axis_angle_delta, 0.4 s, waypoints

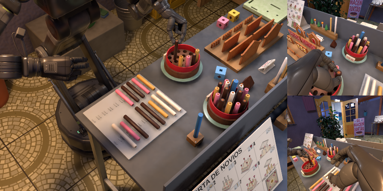R 411 -248 1157, -15 78 -61, 88 39 28, 24, tips 15 27 124, 23 66 126, 7 66 125, -10 40 66, -21 39 60. L 461 191 1008, 47 -44 -77, -63 -77 6, 4, tips 15 -31 124, 16 -56 125, 6 -45 62, -10 -43 56, -21 -39 53. Base. Camera 1104 -602 1932, -45 42 -79, 68 73 0

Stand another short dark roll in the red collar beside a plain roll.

right position: 0.0 0.0 0.0; rotation: -0.59 -0.81 -0.02 0.1; thumb: 0.0 0.0 0.0; index: 0.0 0.0 0.0; middle: 0.0 -0.1 0.0; little: 0.0 0.0 0.0
left position: 0.0 -0.2 -3.9; rotation: 0.31 -0.82 0.48 0.1; gripper: 0.0; thumb: 0.1 -1.0 -0.3; index: 0.2 0.9 -0.4; middle: 0.0 0.1 0.0; ring: 0.0 0.0 0.0; little: 0.1 0.0 0.0
base: 0.0 0.0 0.0
